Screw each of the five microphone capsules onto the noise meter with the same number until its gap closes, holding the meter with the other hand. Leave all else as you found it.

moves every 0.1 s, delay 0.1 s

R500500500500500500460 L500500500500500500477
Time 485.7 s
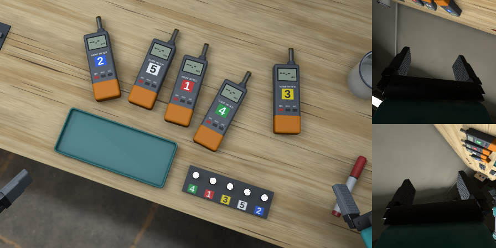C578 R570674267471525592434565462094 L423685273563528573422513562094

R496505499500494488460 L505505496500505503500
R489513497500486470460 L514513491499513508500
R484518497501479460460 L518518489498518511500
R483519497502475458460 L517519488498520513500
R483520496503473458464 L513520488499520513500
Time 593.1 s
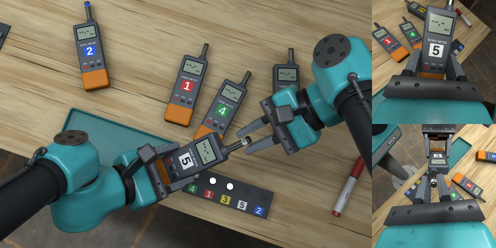C578 R522680279422553467449474582019 L497697271582547533538500407054

R500500500511492504500
hold
R500500500500500500481
hold
hold
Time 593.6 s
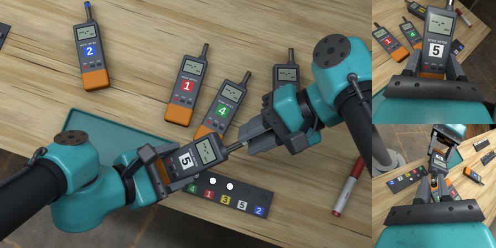C578 R522680279422553467440450563019 L497697271582547533538500407054

hold
R500500500498501500500
R500500500486510494500
R500500500470521487500
R500500500461527484500
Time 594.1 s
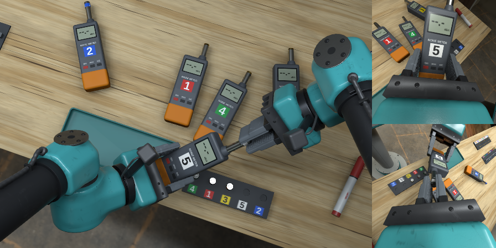C578 R522680279422553467442458570012 L497697271582547533538500407054

R500500500459527484500
R500500500459528484500
R499500500459528483500
R500500500458528483500
R500500500458528483500
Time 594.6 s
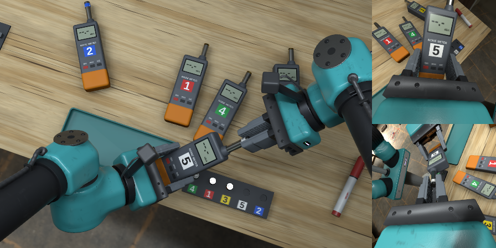C578 R522680279422553467481529594012 L497697271582547533538500407054

R500500500459528483500
R499500500460528483500
R500500500459529483500
R500500500459529483500
R500500501459529483500
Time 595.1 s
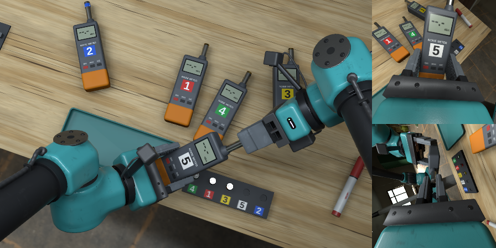C578 R522680279422553467543584532012 L497697271582547534538500408054

R500500501460528483500
R500501500458528483500
R500501500459528484500
R500500500459528483500
R500500500459528483500
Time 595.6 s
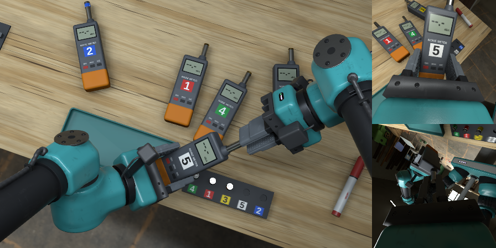C578 R522680279421552467561555443012 L497698271582547533538500408054

R500500501459528483500
R500500500459528483500
R500500500459528483500
R500501500459528483500
R500501500458529483500
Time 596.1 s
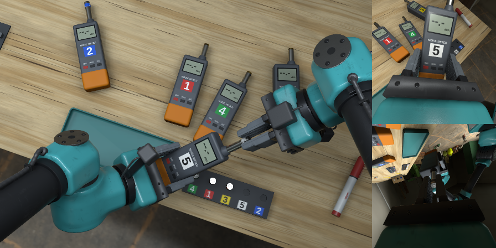C578 R522680279422553467524477406012 L497697271582547533538500407054

R500500500458529483500
R500500500459528483500
R500500500459528483500
R500500500458528482500
R500500500460527483500
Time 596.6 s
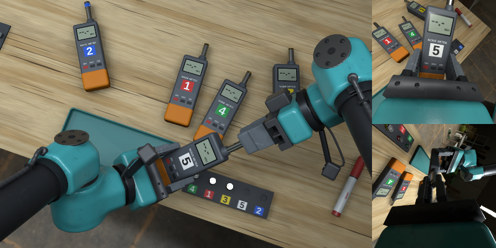C578 R522680279421552467465418454012 L497697271582547533537500407054

R500500500473519489500
R500500500489508495500
hold
hold
R500501500500500500513
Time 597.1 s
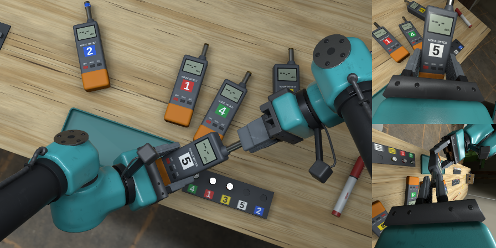C578 R522680279422553467444417500012 L497697271582547533538499407054

hold
R500500500
hold
R501499501
R510494504
